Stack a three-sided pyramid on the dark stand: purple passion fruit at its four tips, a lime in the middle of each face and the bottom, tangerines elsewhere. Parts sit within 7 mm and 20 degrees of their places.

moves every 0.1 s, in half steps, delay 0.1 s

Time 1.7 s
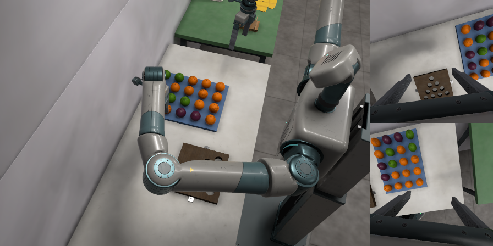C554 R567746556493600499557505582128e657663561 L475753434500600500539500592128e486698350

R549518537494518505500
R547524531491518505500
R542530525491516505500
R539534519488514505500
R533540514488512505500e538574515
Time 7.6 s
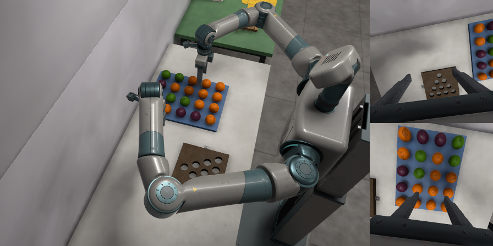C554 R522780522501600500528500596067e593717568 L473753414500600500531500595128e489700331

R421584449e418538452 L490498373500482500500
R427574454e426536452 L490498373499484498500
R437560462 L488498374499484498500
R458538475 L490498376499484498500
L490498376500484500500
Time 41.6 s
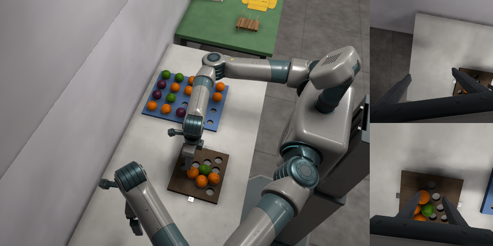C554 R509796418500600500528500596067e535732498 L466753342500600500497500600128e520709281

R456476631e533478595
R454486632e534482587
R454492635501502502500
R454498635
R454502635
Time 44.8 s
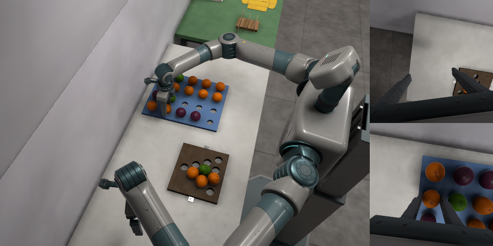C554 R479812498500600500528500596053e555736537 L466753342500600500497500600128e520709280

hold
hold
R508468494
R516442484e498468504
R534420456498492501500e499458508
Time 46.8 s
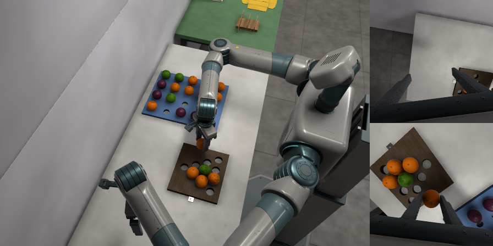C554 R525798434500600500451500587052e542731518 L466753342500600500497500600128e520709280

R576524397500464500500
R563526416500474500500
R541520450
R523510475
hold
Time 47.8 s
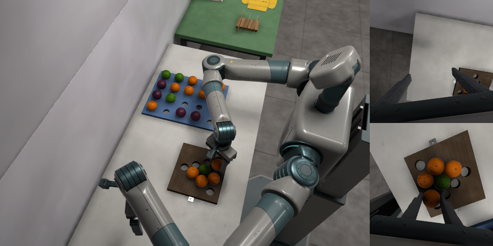C554 R540803414500600500432500573052e535736498 L466753342500600500497500600128e520709281

R501550502
R501540502
R503522500
hold
hold
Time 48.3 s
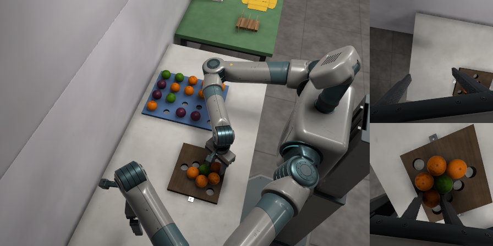C554 R539811414500600500431500572052e536741499 L466753342500600500497500600128e520709281

hold
R503498500500500500515
hold
hold
hold
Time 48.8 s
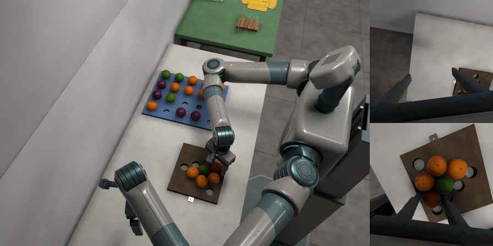C554 R539811413500600499431500572067e536741498 L466753342500600500497500600128e520709280

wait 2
R502472509
R503444519
R503418544
R506414573
R510426602
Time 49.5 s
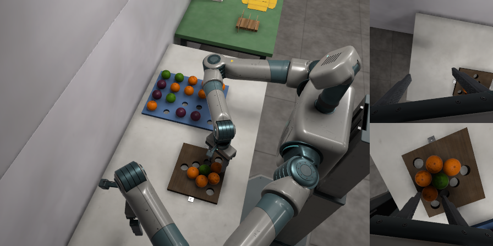C554 R540803417500600499431500572067e536737501 L466753341500600500497500600128e520709281

R511442622
R512462633
R513474637
R512484639
R512490639503500500500
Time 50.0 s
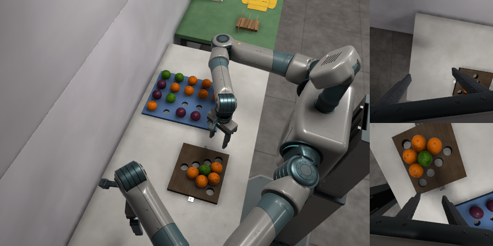C554 R541793442500600499431501572067e545729525 L466753342500600500497500600128e520709280

R512496639
R512500639
R512502642
R512504642
R512506642
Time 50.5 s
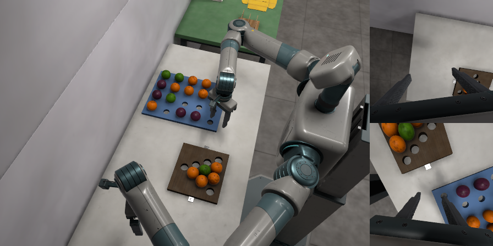C554 R543793467500600500431500572067e565727550 L466753342500600500497500600128e520709280

R512510639e624490586
R512512639
R512512639
R512514639
R512518636
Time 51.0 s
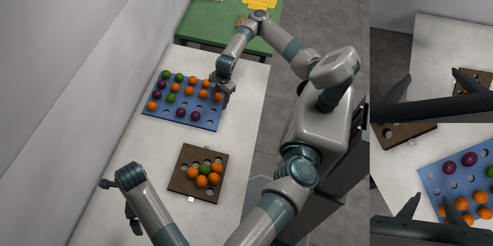C554 R545795498500600500431500572067e591725567 L466753342500600500497500600128e520709280

R511524622
R510526599
R506520563
R504512533
hold
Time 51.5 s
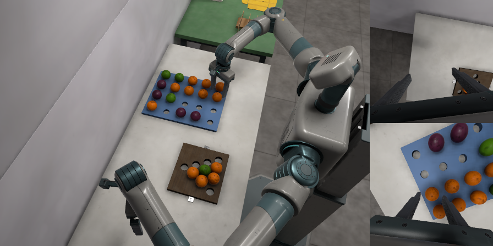C554 R546800519500600500431500572067e611727574 L466753342500600500497500600128e520709280

hold
hold
hold
R502530499
R502560496500500500497
R502574496e489530493
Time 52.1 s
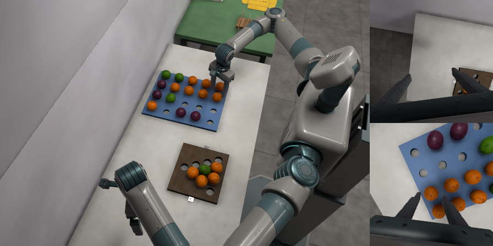C554 R546802520500600500431500572067e611727575 L466753342500600500497500600128e520709281

R502560499
R500534500501500502497
R503516500
hold
R503500500498500501497
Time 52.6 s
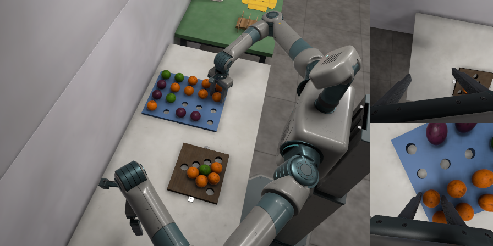C554 R546812520500600501431499572061e610732574 L466753342500600500497500600128e520709280

hold
R501498502500500500497
hold
R502498499500500500497
hold
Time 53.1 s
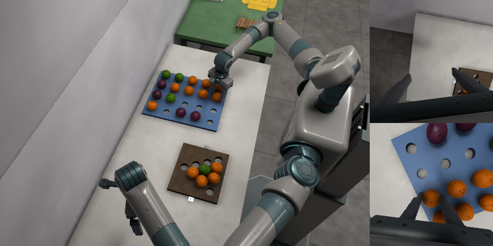C554 R546812520500600501431500572054e611732574 L466753342500600500497500600128e520709280

hold
R503498500500500500497
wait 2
R496476485
R490454466
R481442430500492500500
R472444401500482500500
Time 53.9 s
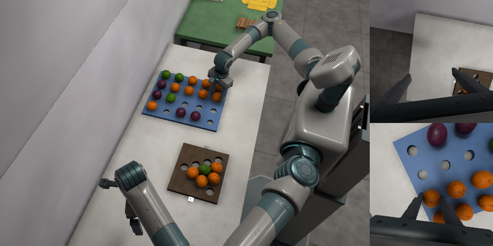C554 R546809518500600500431500572052e609731574 L466753342500600500497500600128e520709280

R465458378500470500500
R463468369500460500500
R462478365500456500500e367498431
R462482365500454500500e368496423
R462488362498454501500e372494416
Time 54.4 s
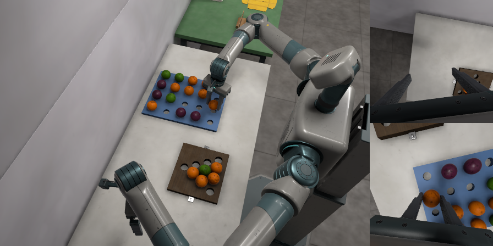C554 R539801495500600501418500557052e587729565 L466753342500600500497500600128e520709280

R462492362498452501500e376500405
R462492362498452501500
R461494363500452500500
R462496365500454500500
R462498365498454501500
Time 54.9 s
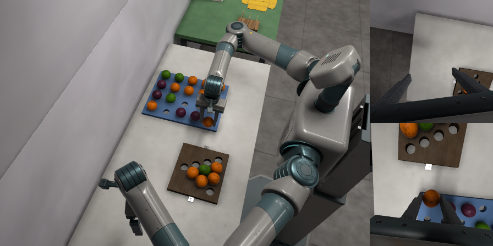C554 R530799467500600501404500527052e561729546 L466753342500600500497500600128e520709280

R464500363498454501500
R462500362498454501500
R462504362498454501500
R463508366498456501500
R466516382498464501500
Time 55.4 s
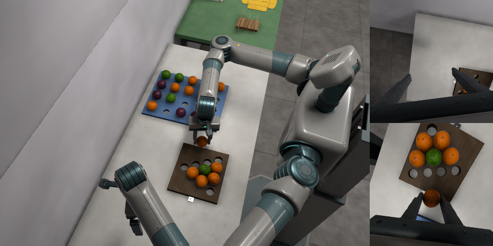C554 R522800439500600501400500495052e543730521 L466753342500600500497500600128e520709280

R474520404498474501500
R484516440498486501500
hold
R499502493
hold
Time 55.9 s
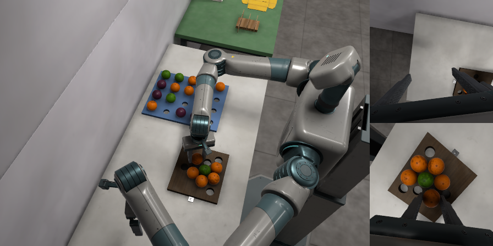C554 R517803421500600500403500477052e536732503 L466753341500600500497500600128e520709280

hold
hold
R500520500
R500540500
R501548502
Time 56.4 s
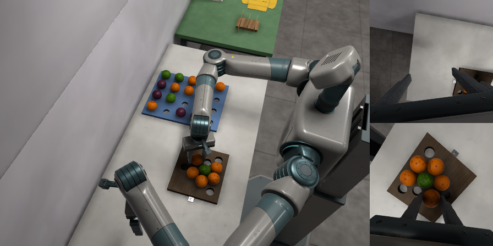C554 R517804420500600500403500477052e536733503 L466753342500600500497500600128e520709280

R503538500e502520496
R503522500e500508497
hold
hold
hold
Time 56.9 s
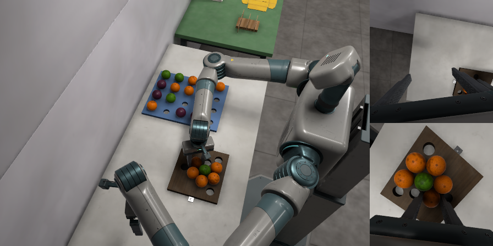C554 R516811420500600500403500477052e537736503 L466753342500600500497500600128e520709280

hold
hold
R501498502498500501515
hold
hold
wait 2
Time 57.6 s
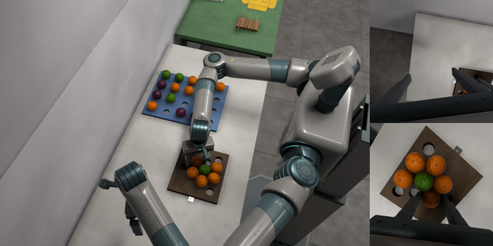C554 R516811420499600499403499477067e537736503 L466753342500600500497500600128e520709280

hold
R498472510
R488448523
R468430553500504500500
R452434580500508500500
R437446602502514499500
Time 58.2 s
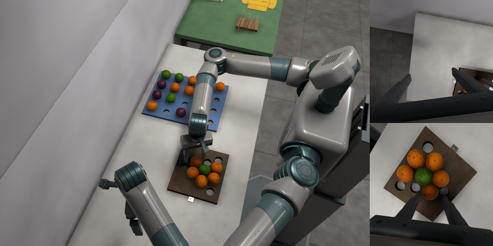C554 R513804425499600499403499478067e537733506 L466753341500600500497500600128e520709280

R430460613502520499500
R426470617500522500500
R426480620500524500500
R424484621501524502500
R424488621501524502500e522488542
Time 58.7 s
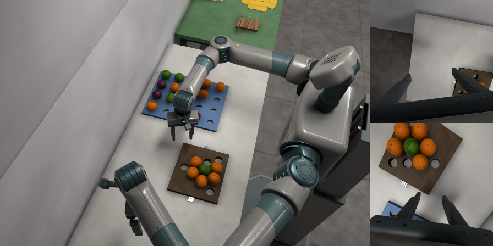C554 R499797448500600499400500491067e542727520 L466753342500600500497500600128e520709280

R424492621501522502500e520490536
R424494621501522502500e517490530
R424498621501522502500e515494524
R424498621501524502500
R424500621501524502500
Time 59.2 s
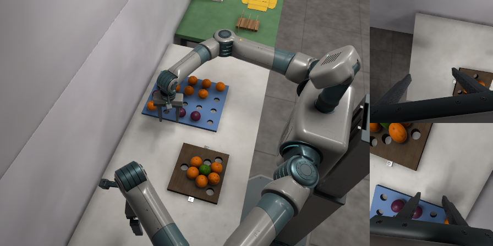C554 R483796472500600500400500507067e547725528 L466753342500600500497500600128e520709280

R424502621501524502500
R426506620501524502500
R426510617501522502500
R436516604501518502500
R449522585501512502500
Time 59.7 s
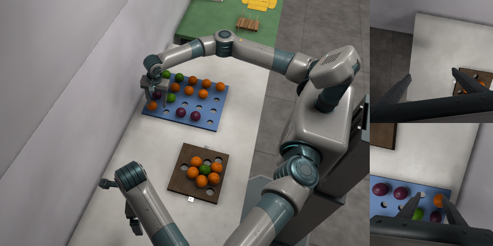C554 R467797496501600500403501524067e547725528 L466753342500600500497500600128e520709280

R468518553
hold
R496502508
hold
hold
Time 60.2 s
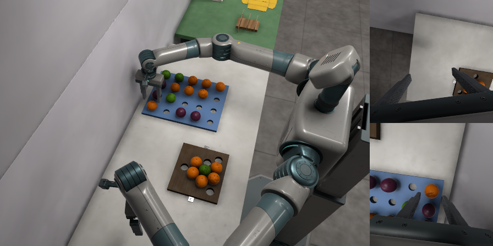C554 R461800505501600500404500528067e544727524 L466753342500600500497500600128e520709280

hold
R503532500501502502500e498514491
R504562499500502503497
R504576499
R503562500498500501497
R501534502
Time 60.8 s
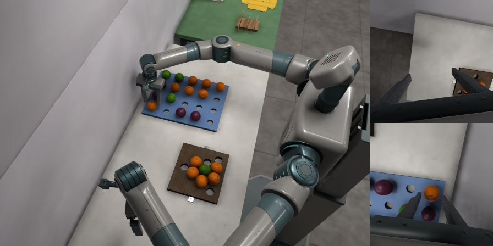C554 R461807505500600500404500528064e545731523 L466753341500600500497500600128e520709280

hold
R503502500
R503498500501500502497
R503498500501502502496
R503498500500500500497
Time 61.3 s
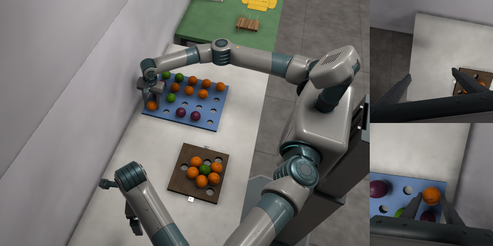C554 R461812505499600500404499528058e545733522 L466753341500600500497500600128e520709280

R503498500500500500500
R503498500500500500497
hold
hold
R504498502500500500497
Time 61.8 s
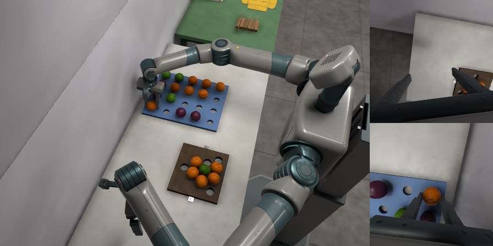C554 R461812505499600501404499529053e545733522 L466753342500600500497500600128e520709280

hold
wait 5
R514474488498500501500
R528452474496500501500
R552438446494500502500e523472546
R575442424494500502500e528474552
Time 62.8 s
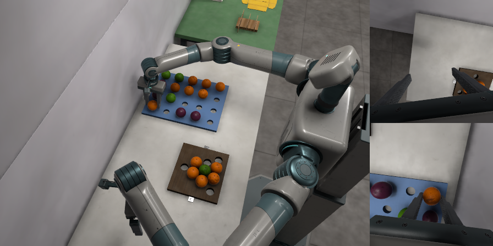C554 R463808503499600500404499529052e546732525 L466753342500600500497500600128e520709280

R591456406494500502500e531484550
R600468398494500500500e528494539
R600476395494500500500e520498527
R600484392493500498500e515502518
R600486392493500501500e509508511
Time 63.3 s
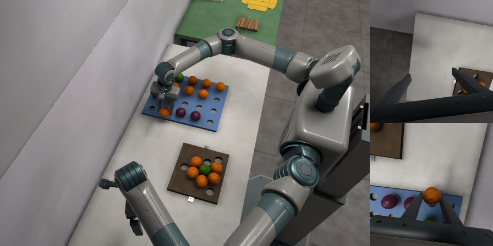C554 R481801484497600497404498529052e552728535 L466753342500600500497500600128e520709280

R602490391492500499500e504506505
R602492391e499510498
R602494391493500498500e491514486 Le497500503
R602496391494500500500e487512482
R602496391493500501500
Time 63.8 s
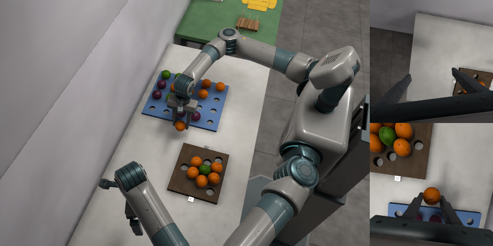C554 R500799462497600493404499529052e553729536 L466753342500600500497500600128e520709280

R602500391493500501500
R602502391
R600504392494498500500
R597508395494498500500
R588514408493500501500
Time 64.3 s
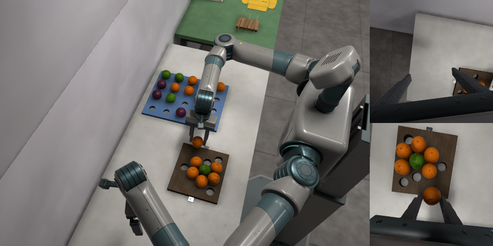C554 R520799440495599489404499529052e549732530 L466753342500600500497500600128e520709280

R572520424493500501500
R548516452
hold
hold
hold
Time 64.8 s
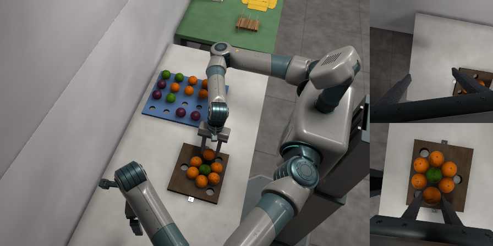C554 R531803428495599486404499529052e545738521 L466753342500600500497500600128e520709281

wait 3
R501500502
hold
hold
R500522497
R499544496
R499552493
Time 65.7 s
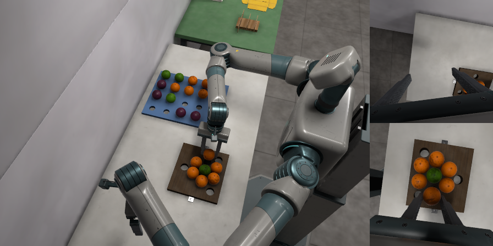C554 R531803428495599486404499529052e545738521 L466753342500600500497500600128e520709280

R499540496
R502522496
hold
hold
hold
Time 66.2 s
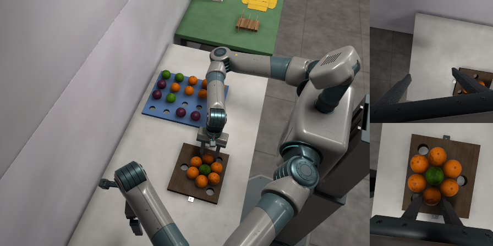C554 R531811426495599486404500529052e546744520 L466753342500600500497500600128e520709280

R501498502499500498506
hold
hold
hold
hold
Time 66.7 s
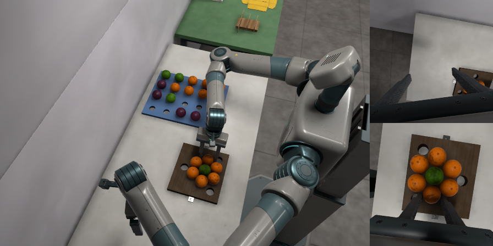C554 R531811426496599485404500529058e546744520 L466753342500600500497500600128e520709280

hold
R501472507503500500500
R500444518506500500500
R493420545507500499500
R486418574507500499500
R480434603509500498500
R475452623507500496509
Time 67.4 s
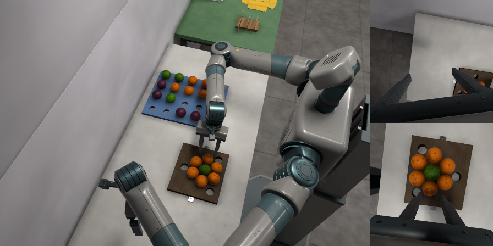C554 R529801432496599489404500529058e546736524 L466753341500600500497500600128e520709280

R474474634507500496500
R471486637506500498500
R472496638507498499500e564476579
R471500637509498498500
R472506638509500498500
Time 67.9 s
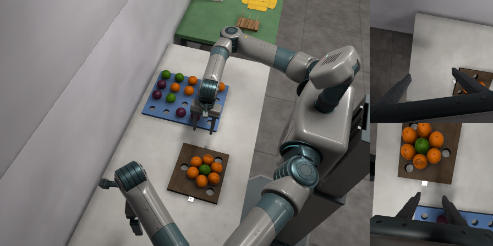C554 R524795458498600493404500528067e557729541 L466753342500600500497500600128e520709280

R472512635509500498500
R475522620510500499500
R480526598
R489520561507500499500
R496510532
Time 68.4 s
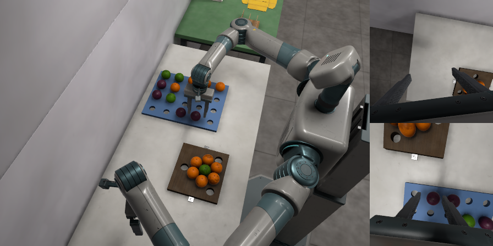C554 R518798483499600499404500528067e569727553 L466753342500600500497500600128e520709280

hold
hold
hold
hold
R503532500
R503562500498502501497
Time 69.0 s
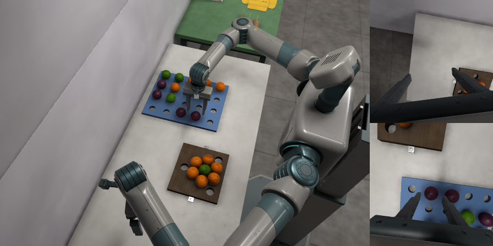C554 R517800487500600501404500528067e570728554 L466753342500600500497500600128e520709280

R503576500
R501560502498502501497
R503534500
R503516500500500500497
hold
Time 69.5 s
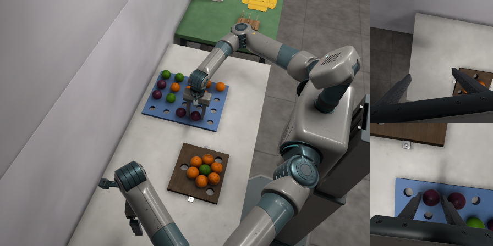C554 R517811487500600500404500529062e571735553 L466753342500600500497500600128e520709280

R501500502500500500497
hold
R503498500500500500497
hold
R503498500500500500497
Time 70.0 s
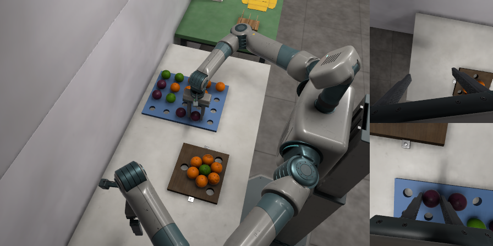C554 R517812487500600500404500529054e570735553 L466753342500600500497500600128e520709280

hold
hold
hold
R504474486
R506450466e478472487
R512434430500494503500e457466468
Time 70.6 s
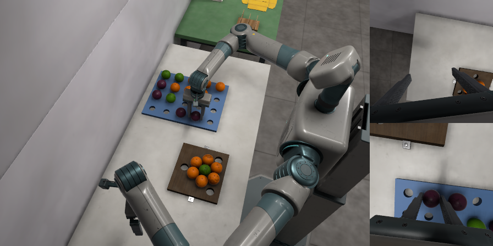C554 R517811486500600500404500529052e570735553 L466753342500600500497500600128e520709280

R517434399501490502500e439468449
R521446373500484500500e426476434
R523454363500480500500
R524462360499478498500
R525466359500476500500
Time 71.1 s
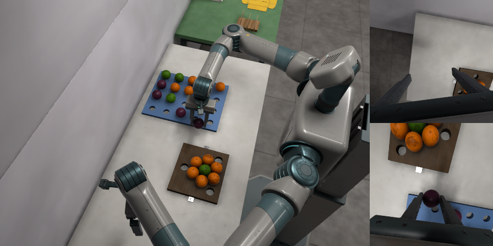C554 R520799465499600500402499520052e559729543 L466753341500600500497500600128e520709280

R525470356500476500500
R525474356500476500500
R524478354497476500500
R524480354497476500500
R525484356497476500500
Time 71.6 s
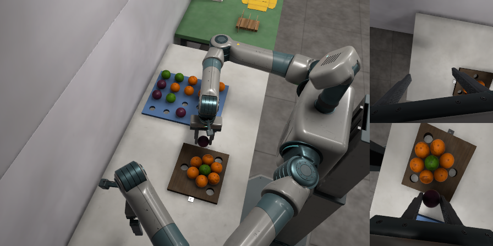C554 R524794435499600500400499504052e543726521 L466753341500600500497500600128e520709280

R525488356498476501500
R524494354500478500500
R524502354500478500500
R524516357498476501500
R523532366498476501500
